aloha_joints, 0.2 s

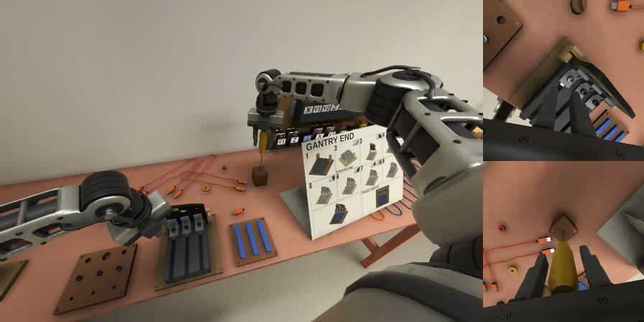R joints 97 45 -102 72 -83 86 -113, 539 -309 206, 0 0 -100, -65 -76 0, 46. L joints 73 36 -88 116 -115 80 -77, 399 74 122, 19 -12 -98, 35 -92 18, 18. Torso joints 475. Base. Camera 118 -35 538, 70 -31 -64, -41 -91 0
[1.277, 0.621, -1.536, 2.025, -2.011, 1.404, -1.349, 0.16, 1.700, 0.783, -1.775, 1.254, -1.447, 1.497, -1.980, 0.41, 0.475, 0.000, 0.000, 0.000]

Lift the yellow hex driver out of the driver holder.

[1.230, 0.692, -1.463, 2.085, -2.004, 1.398, -1.044, 0.16, 1.696, 0.783, -1.775, 1.253, -1.449, 1.493, -1.980, 0.05, 0.475, 0.000, 0.000, 0.000]
